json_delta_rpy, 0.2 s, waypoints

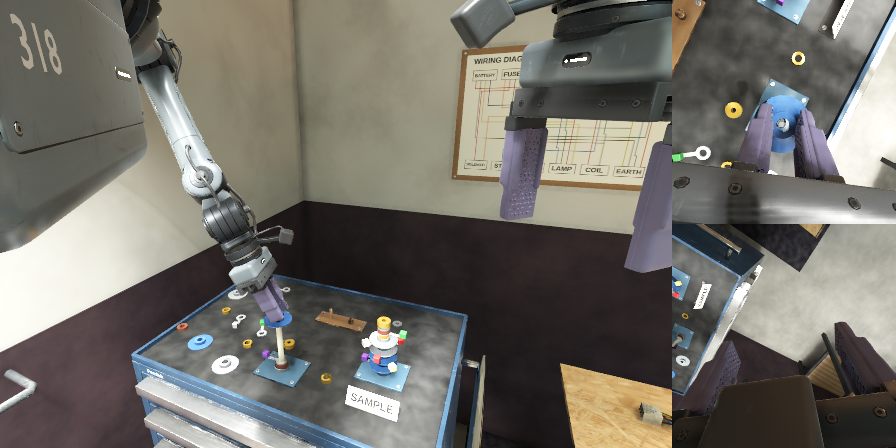R 386 -64 455, 0 0 -100, 0 -100 0, 94. L 216 381 148, 36 -18 -91, -44 -90 0, 24. Base. Camera 149 -244 542, 28 90 -33, 95 -31 -3

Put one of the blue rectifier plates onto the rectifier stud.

{"right": {"position": {"x": 0.5, "y": -0.2, "z": 0.3}}, "left": {"position": {"x": 3.1, "y": -1.5, "z": -9.5}, "rotation": {"roll": 2.9, "pitch": 5.6, "yaw": -0.4}, "grip": 0.00}, "base": {"forward": 0.1, "left": 0.1, "turn_left": 0.0}}
